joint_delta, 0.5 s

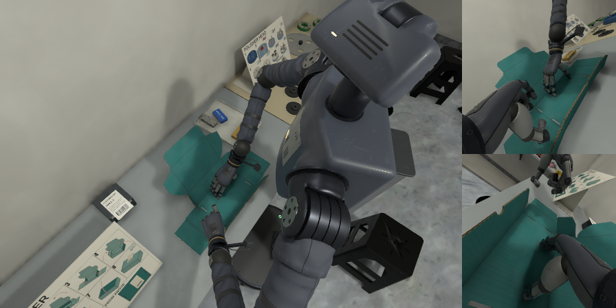R joints 34 39 -103 98 1 -22 45, 284 -60 15, -2 6 -100, 45 89 4, 96, tips 15 -13 123, 21 105 124, 4 105 125, -13 107 122, -28 104 102. L joints 13 59 -77 106 6 6 35, 276 117 95, 3 -41 -91, -52 77 -36, 29, tips 16 -16 107, 16 -77 108, 6 -43 75, -10 -40 66, -21 -39 60. Torso joints 910. Base. Camera 219 408 1077, 7 -52 -85, -97 -23 6

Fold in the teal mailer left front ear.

R503483484467517508498491t503507502i500500500m501505501r500500500l500500500 L438485523376445729415501t500500499i500500500m500500500r500500500l500500500 T499 B500500500
